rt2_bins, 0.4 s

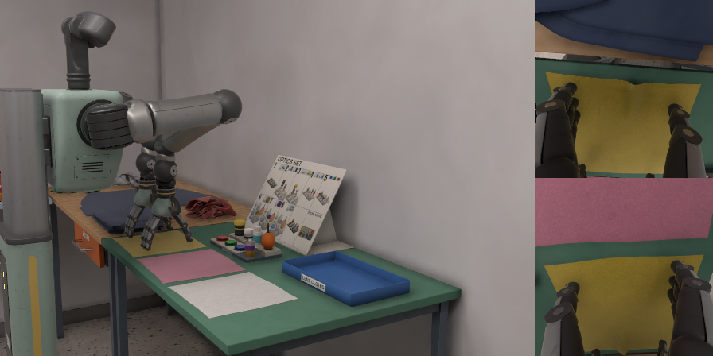R 323 37 31, 1 0 -100, -100 1 -1, 126, tips 0 -76 145, 23 74 147, 0 74 146, -23 74 146. L 326 220 30, 1 0 -100, 100 -1 1, 126, tips 0 75 145, 23 -74 147, 0 -74 147, -23 -74 147. Base. Camera -375 -1784 566, 50 85 -17, 86 -51 0

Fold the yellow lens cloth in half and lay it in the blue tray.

0 128 128 125 129 130 128 0 128 128 128 128 128 128 128 128 128 128 128 128 128 128 125 128 128 128 0 128 128 128 128 128 128 128 128 128 128 128 128 128 128 128
